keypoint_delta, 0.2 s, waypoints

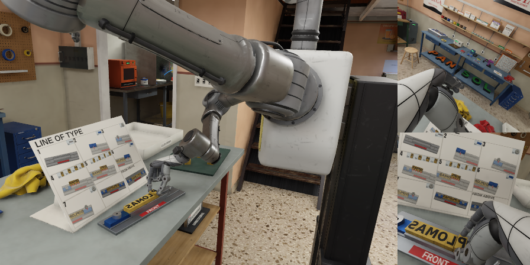R -139 487 937, -22 92 -32, -81 0 59, 14, tips 15 29 134, 16 70 135, 7 48 68, -11 47 60. L -270 -46 823, -18 57 80, 95 -11 29, 104, tips 9 10 133, 25 -112 135, 6 -113 135, -11 -113 131. Base. Camera 542, 1 27 96, 100 -4 0

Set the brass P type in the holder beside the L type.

R499507499489500507512500491t500515496i502487496m500499500r500499500 L500500500 B500500500
